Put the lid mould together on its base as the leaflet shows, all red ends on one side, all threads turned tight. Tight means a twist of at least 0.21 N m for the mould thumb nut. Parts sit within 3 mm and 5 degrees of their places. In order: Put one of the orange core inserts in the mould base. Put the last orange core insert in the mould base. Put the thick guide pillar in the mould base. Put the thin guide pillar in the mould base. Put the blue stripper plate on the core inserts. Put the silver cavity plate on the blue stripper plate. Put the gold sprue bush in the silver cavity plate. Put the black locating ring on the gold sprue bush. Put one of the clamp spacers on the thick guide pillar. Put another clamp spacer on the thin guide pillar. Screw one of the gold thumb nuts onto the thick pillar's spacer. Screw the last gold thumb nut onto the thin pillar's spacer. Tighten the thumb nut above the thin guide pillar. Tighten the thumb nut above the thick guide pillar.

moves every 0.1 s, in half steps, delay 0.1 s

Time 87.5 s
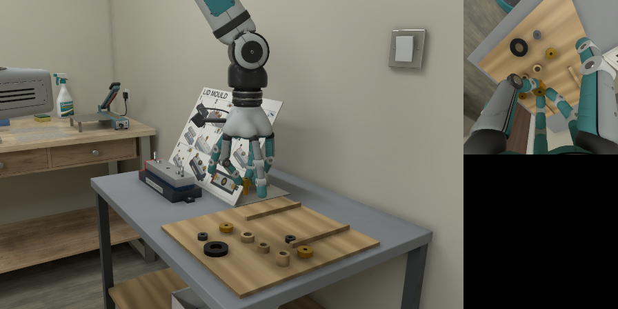C515 R507567457500600499584500555018t500482646i588471645m510513647r489514647l404469642e444425446

R428498609
R429498610l502501501
R428498609
R428498609
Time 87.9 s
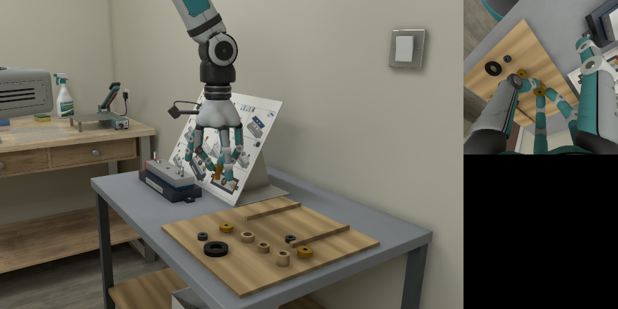C515 R492567481500600499584500555018t500482646i589471645m510513647r490514647l407470644e437421459

R431498609l502500501
R431498609
R431498609
R431498609
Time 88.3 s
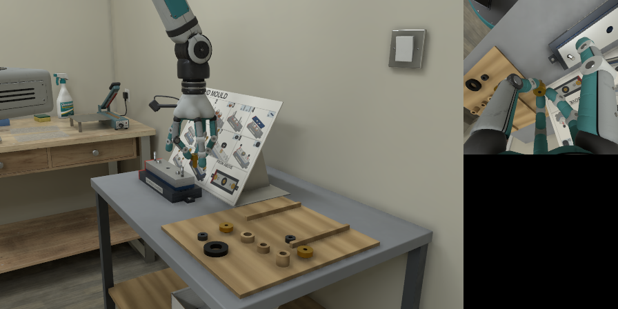C515 R476567505500600499584500555018t500483646i589471645m510513647r490514647l408470644e429421471

R432502611
R433510605
R444530590
R457544571
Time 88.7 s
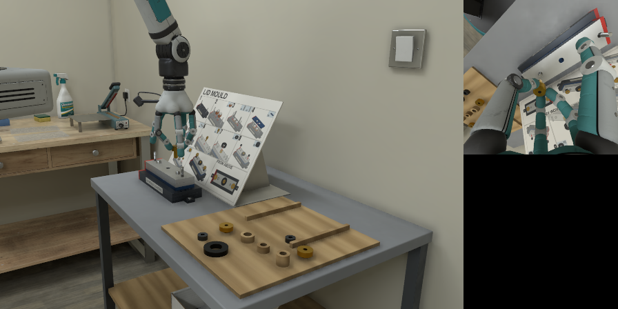C515 R461568529500600499584500555018t500483646i589471645m510513647r490514647l409470645e422424483

R477542539
R491526514
R497510500
R500502497
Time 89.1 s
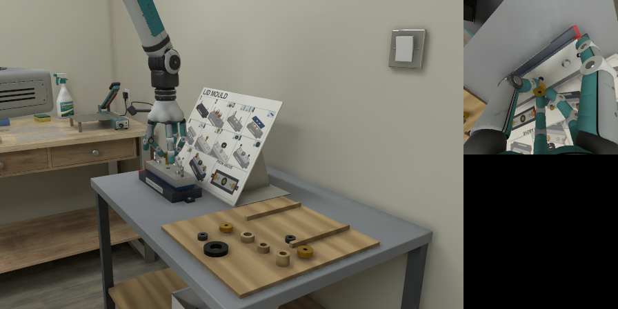C515 R455577539500600499584500555018t500483646i589471645m510513647r490514647l409470645e421430492

hold
hold
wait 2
R502498496
R504498495
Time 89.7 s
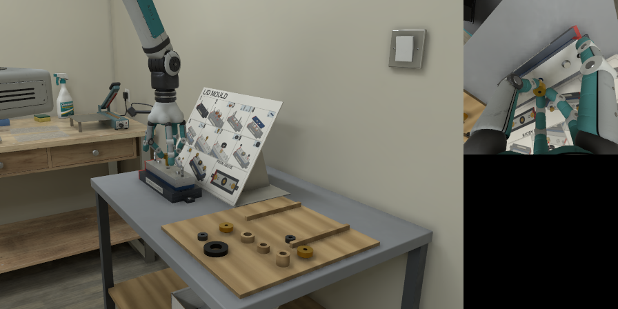C515 R455577539500600500584500555018t500483646i589471645m510513647r490514647l409470645e421431492

hold
hold
Rr507489493
hold
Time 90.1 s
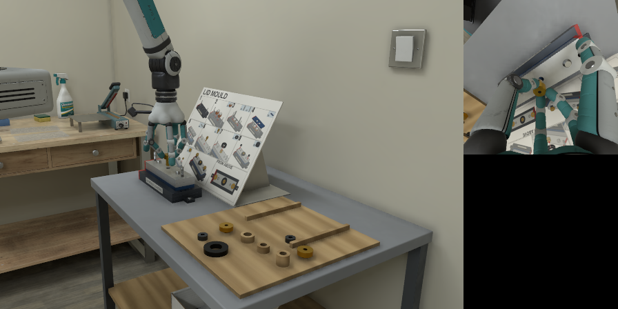C515 R455577539500600500584500555018t500483646i589471645m510513647r490514647l409470645e421431492

hold
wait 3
R499498498
R499500498502500499500
R497502500503500498500
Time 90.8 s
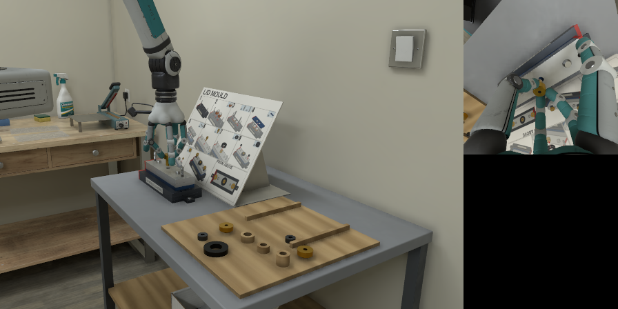C515 R455577539500600500584500555018t500482646i589471645m509513647r489514647l409470645e421431492

R498502501
R500502500502500499500
R499502498
R499504498
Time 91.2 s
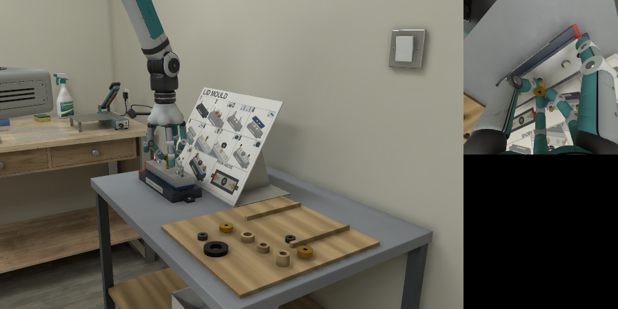C515 R455578539501600501584498555018t500482646i589471645m509513647r489514647l409470645e421431492

R500504497
R500506497
R500508497
R499510498
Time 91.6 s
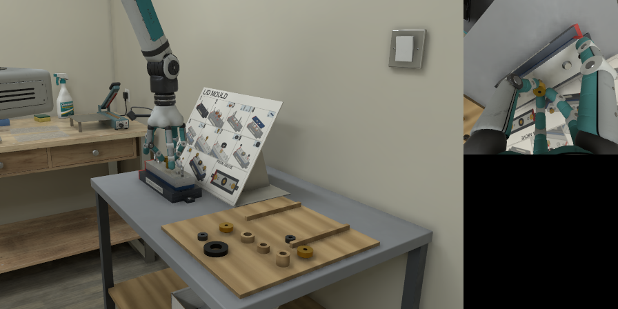C515 R455580539501600501584498555018t500482646i589471645m509513647r489514647l409470645e422432492

R499510498
R500508497
R500508497
R500508497
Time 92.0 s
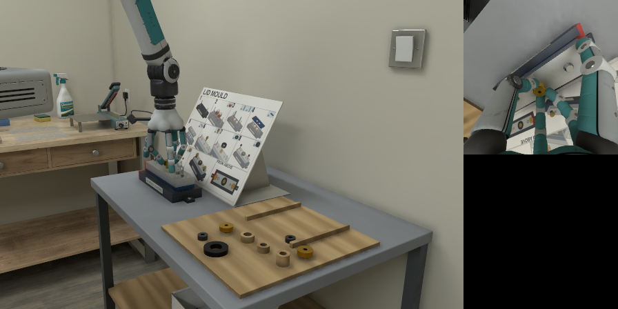C515 R455582539501600501584498555018t500482646i589471645m509513647r489514647l409470645e422433493

R499510498
R499508498
hold
hold
